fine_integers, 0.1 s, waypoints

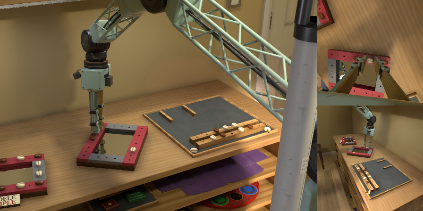R 994 190 838, -9 8 -99, 77 -63 -12, 32. Camera -496 745 1681, 79 -44 -43, -48 -88 1
99379,19038,83846,-27409,-12955,771,3229

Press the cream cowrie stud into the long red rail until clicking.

99204,19134,85446,-28390,-13426,57,0
